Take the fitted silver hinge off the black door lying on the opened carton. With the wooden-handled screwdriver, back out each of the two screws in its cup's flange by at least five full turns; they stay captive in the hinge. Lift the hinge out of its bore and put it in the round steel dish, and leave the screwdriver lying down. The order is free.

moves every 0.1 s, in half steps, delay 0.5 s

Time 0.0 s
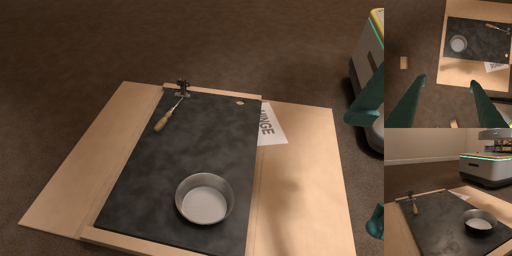C544 R569589316500600500524500597190e613368352

hold
R500504500
R500518500e500518500
R500536500e500536500
R502548501e498548499
R500550500e496548498
R500548500e496548498
R500538500e502540501
R500520500e508526507
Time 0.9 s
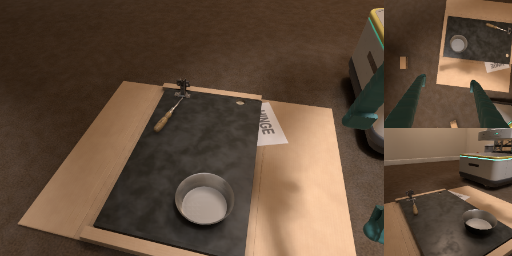C544 R569592316500600500524500597190e613370352

hold
hold
hold
hold
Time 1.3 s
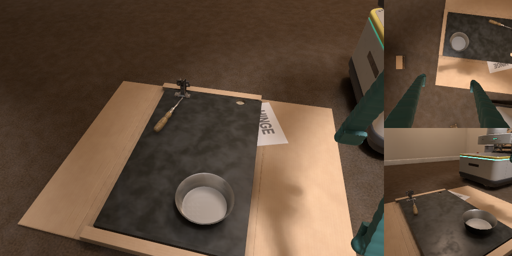C544 R569602316500600500524500597190e612380352

R498500504500498500460
R482502520500494500460
R460504540500488500460
R437508564500480500500
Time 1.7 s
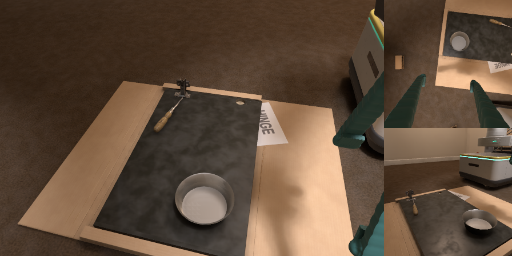C544 R569604316500600500524500597190e613383353

R421510580500474500500
R413510587501472503500
R413510587503472504500
R415510588503472504460
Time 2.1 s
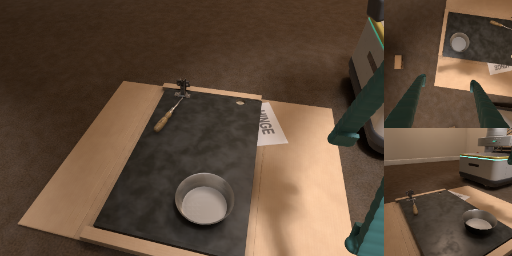C544 R566604319500600500521500598190e612383353

R415510588503472504460
R415512588503472504460
R417514589503472504460
R417514589504472502460
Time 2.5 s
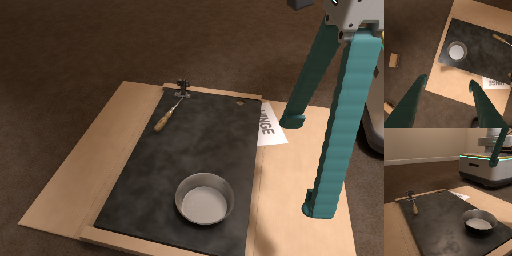C544 R550606335501600499502501600179e601386365

R415514588503472504460
R418518587503470504460
R418518587503470504460
R416520586503470504460
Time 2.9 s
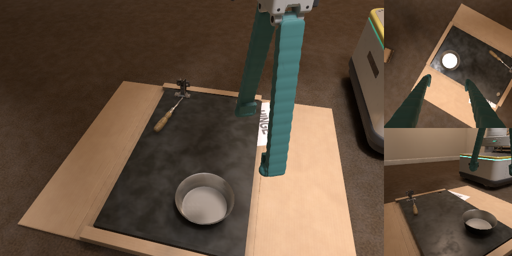C544 R532609354501600498481502598143e590390379

R416524586503468504460
R419528585503466504462
R420530586503466504500
R420536586503464504500
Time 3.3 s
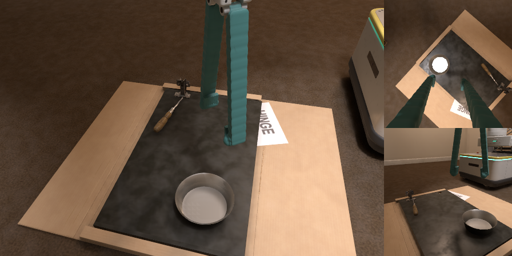C544 R514612372501600498461502592107e579396392

R421542584503462504500
R424552579503458504500
R429562575502456505500
R438576566502458505500
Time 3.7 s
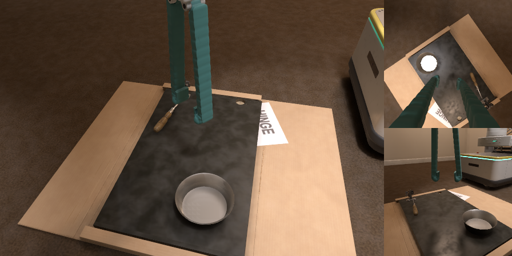C544 R497617391502600499440502580071e569405404

R449586554503464504500
R468582533503480504500
R485566515
R495534504
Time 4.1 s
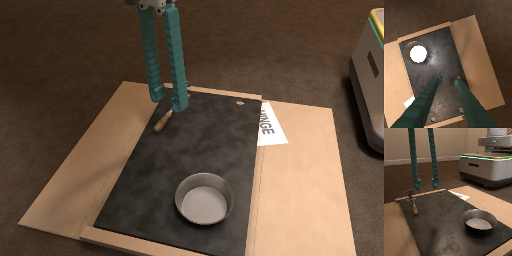C544 R481627408502600499419502559056e559418416

R500514500
hold
hold
R497508501499500502494
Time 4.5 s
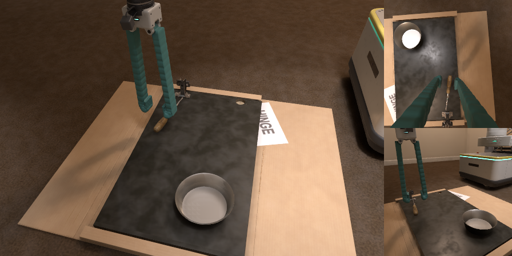C544 R472643418502600499409502541056e549435423

R495522502
R494536503500502500500
R495544502
R499550502
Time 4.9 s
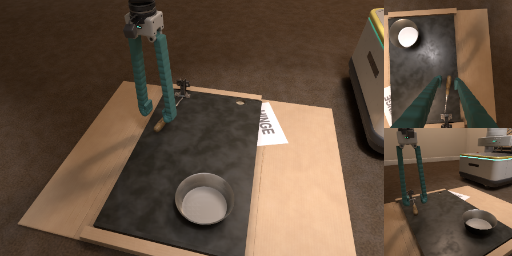C544 R472647418500600500409500541056e548438423

R499548502
R500538500
R500528500500500500460
R498512499499500502460
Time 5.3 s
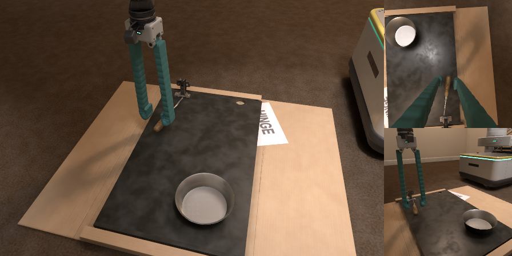C544 R470652419500600500409500542050e546441423

R500506500499500502460
hold
hold
hold
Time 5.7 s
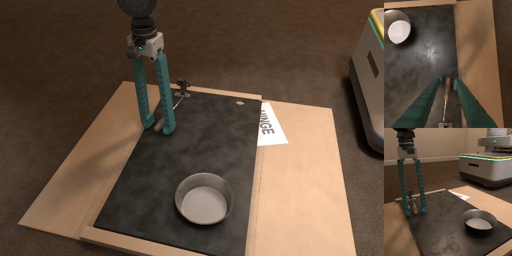C544 R470661419501600500409501542050e543450423

hold
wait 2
R500500500500500500460
R500500500500500500466
hold
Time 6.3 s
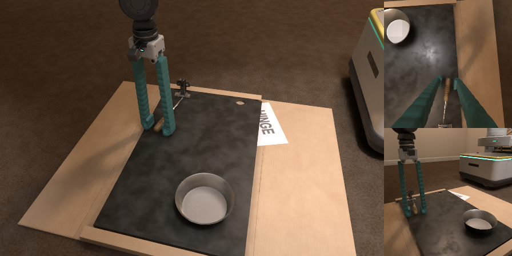C544 R470662419500600499409500542050e543451423

hold
hold
hold
hold
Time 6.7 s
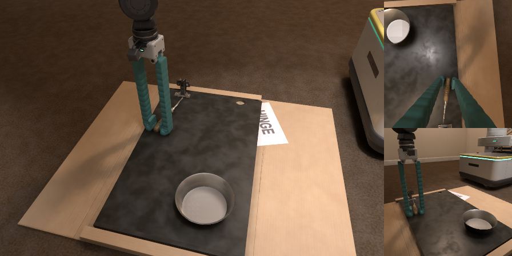C544 R470662419500600499409500542026e543451423

R502470501
R506436501
R514398503
R530384508501498498500
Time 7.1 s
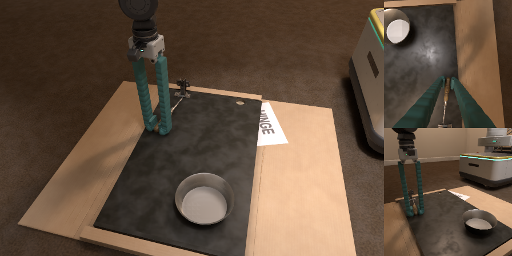C544 R470662419500600499409500542022e543451423

R544376511499488497500
R559386512497478496500
R561410513489476499500
R557432513481480501500
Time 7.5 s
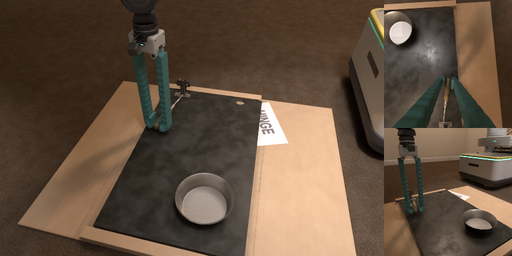C544 R470656419499600499409499542022e545445424

R555446512474482502500
R557450513474482502500
R558456514474482502500
R561462513474482502500
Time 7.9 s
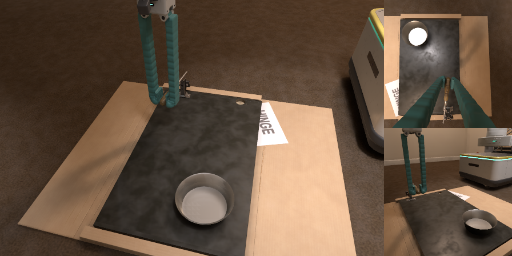C544 R479632421498600499406498534022e556421426

R566464516472482501500
R579464518468478500500
R591466521464476499500
R603470525458472497500
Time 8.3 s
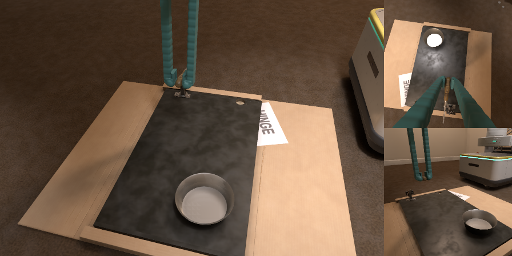C544 R492619424495599483402499521022e565406438

R617478528453468494500
R620492527448464492500
R612506525449464488500
R598518522453466486500
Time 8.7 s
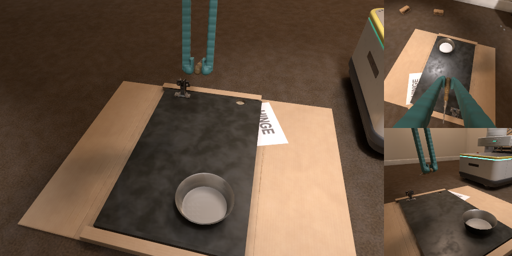C544 R506611427496593464400499507022e571400455

R577526518459472487500
R560534515464476487500
R549538511470480488500
R538548510482488492500
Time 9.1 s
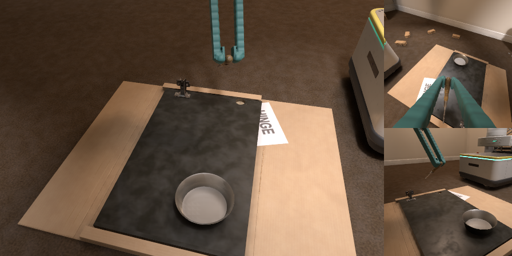C544 R529606432507578437401498487022e572408481

R524550506
R512532502
hold
hold
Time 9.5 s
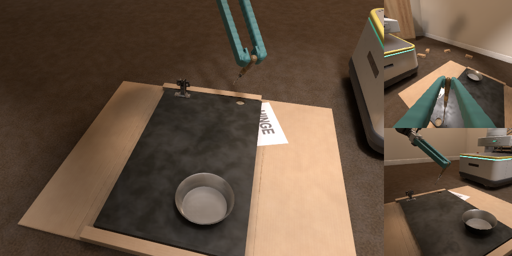C544 R546611436527554421406499467022e563435499

R500500500
R500504500501500498507
R498514504
R497524505500500500500
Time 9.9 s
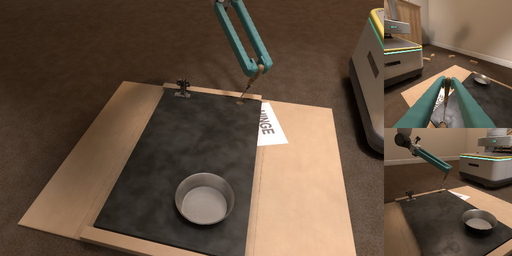C544 R552620437533546418407500462022e558451504

R497528505
R494522511505500503500
R489508524518502508500
R486494533532500513500
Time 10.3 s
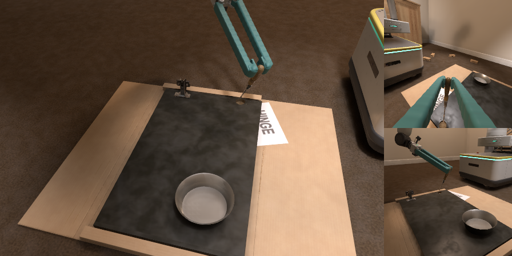C544 R552620437533547418407500462022e558450504

R486486533539500517500
R489488528541498516500
R491488525541498516500
R491490525540498515500
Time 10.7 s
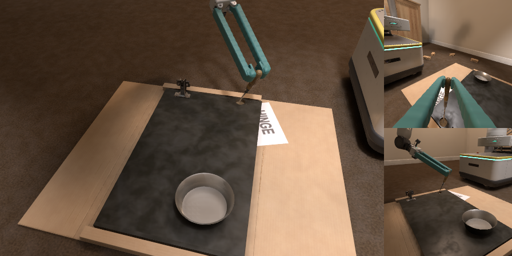C544 R551625438534547419408500462023e557455505

R490490522538500514500
R490492522538500514500
R489494524538498514500
R491496525541498513500
